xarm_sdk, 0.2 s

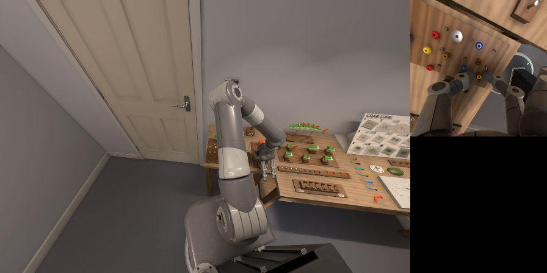R 349 -355 31, 1 0 -100, -100 6 -1, 17, tips 0 -21 176, 30 125 157, 0 20 178, -30 125 157. Camera 13 134 866, 61 -18 -77, -29 -96 0
arm.set_servo_cartesian([349.3, -354.9, 31.4, -179.7, 0.1, -93.5])
arm.set_gripper_position(97)
arm.move_thumb(0.0, -21.2, 175.5)
arm.move_index(30.3, 125.0, 156.7)
arm.move_middle(0.0, 19.5, 177.8)
arm.move_ring(-30.3, 124.6, 156.9)

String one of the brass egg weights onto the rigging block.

arm.set_servo_cartesian([348.4, -354.6, 29.3, -179.7, 0.2, -93.6])
arm.set_gripper_position(100)
arm.move_thumb(0.0, -21.8, 176.3)
arm.move_index(30.3, 125.6, 156.2)
arm.move_middle(0.0, 19.5, 178.6)
arm.move_ring(-30.3, 124.1, 157.3)
